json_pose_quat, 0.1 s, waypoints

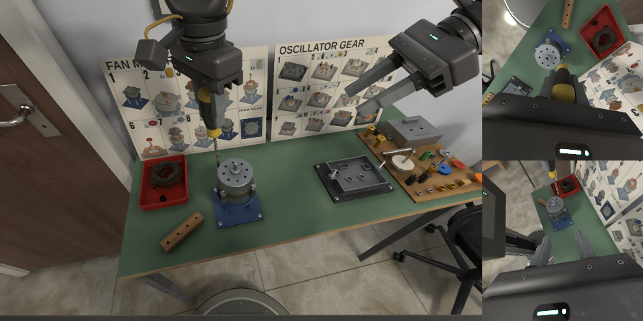R 427 -200 316, 0 71 -71, 100 0 0, 46. L 424 52 283, 0 0 -100, 71 71 0, 29. Base. Head 0 50. Camera 127 0 510, 64 0 -77, 0 -100 0
{"right": {"position": [0.427, -0.200, 0.316], "rotation": [0.269, -0.653, -0.654, -0.271], "gripper": 0.046}, "left": {"position": [0.424, 0.052, 0.283], "rotation": [0.002, -0.383, -0.924, -0.001], "gripper": 0.029}, "base": [0.000, 0.000, 0.000], "head": [-0.001, 0.873]}

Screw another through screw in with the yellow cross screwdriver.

{"right": {"position": [0.427, -0.199, 0.316], "rotation": [0.268, -0.654, -0.655, -0.268]}, "left": {"position": [0.424, 0.051, 0.276], "rotation": [0.003, -0.386, -0.923, -0.001], "gripper": 0.000}, "base": [0.000, 0.000, -0.001], "head": [0.000, 0.866]}
